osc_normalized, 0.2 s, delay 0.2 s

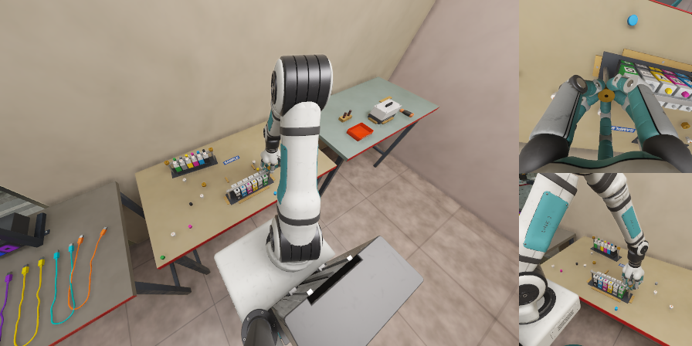R 451 -204 108, 0 0 -100, 67 74 0, 19, tips 0 -15 146, 15 -5 147, 11 15 147, -11 16 146, -17 -4 146. Base. Camera 3 147 861, 49 -31 -82, -53 -85 0

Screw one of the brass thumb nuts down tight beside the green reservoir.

[0.000, 0.010, 0.000, 0.000, 0.001, -0.615, 0.95, 0.000, 0.000, 0.000, 0.000, 0.000, 0.000, 0.000, 0.000, 0.000, 0.000, 0.000, 0.000, 0.000, 0.000, 0.000, 0.000, 0.000, 0.000]
